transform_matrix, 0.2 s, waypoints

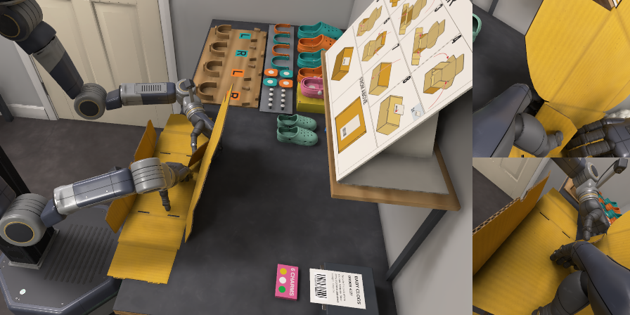R 527 -45 796, 6 1 -100, 5 100 1, 87, tips 15 -4 124, 21 98 126, 4 98 125, -12 98 122, -27 98 105. L 590 78 838, -12 -96 -25, -99 9 10, 27, tips 15 -27 124, 21 -70 125, 4 -68 124, -12 -66 122, -28 -69 109. Base. Camera 760 -646 1618, -6 68 -73, 99 12 2
right matrix: -0.997 0.050 0.064 0.527 0.051 0.999 0.005 -0.045 -0.064 0.009 -0.998 0.796; gripper: 0.087; thumb: 0.015 -0.004 0.124; index: 0.021 0.098 0.126; middle: 0.004 0.098 0.125; ring: -0.012 0.098 0.122; little: -0.027 0.098 0.105
left matrix: 0.070 -0.991 -0.116 0.590 -0.260 0.094 -0.961 0.078 0.963 0.097 -0.251 0.838; gripper: 0.027; thumb: 0.015 -0.027 0.124; index: 0.021 -0.070 0.125; middle: 0.004 -0.068 0.124; ring: -0.012 -0.066 0.122; little: -0.028 -0.069 0.109
base: 0.000 0.000 0.000

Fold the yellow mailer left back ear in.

right matrix: -0.997 0.055 0.051 0.526 0.054 0.998 -0.022 -0.048 -0.052 -0.020 -0.998 0.785; gripper: 0.072; thumb: 0.014 -0.001 0.125; index: 0.021 0.098 0.125; middle: 0.004 0.086 0.126; ring: -0.013 0.098 0.122
left matrix: 0.058 -0.989 -0.136 0.589 -0.272 0.116 -0.955 0.082 0.960 0.093 -0.262 0.837; gripper: 0.067; thumb: 0.015 0.000 0.123; index: 0.021 -0.085 0.125; middle: 0.004 -0.083 0.126; ring: -0.012 -0.082 0.122; little: -0.027 -0.084 0.110
